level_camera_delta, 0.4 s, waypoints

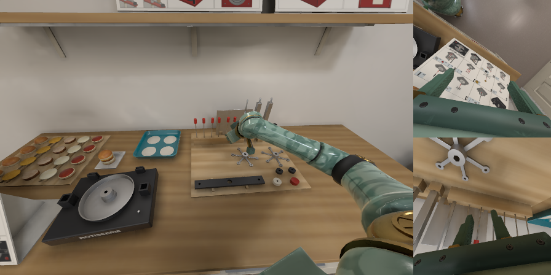R 125 412 522, -14 74 66, -85 26 -47, 35. L -707 184 51, 0 100 0, -92 0 -39, 110. Base. Head -23 39. Camera 1430, 0 63 78, 100 0 0

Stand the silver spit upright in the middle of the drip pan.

R571510552502546532500 L500500500 B500500500
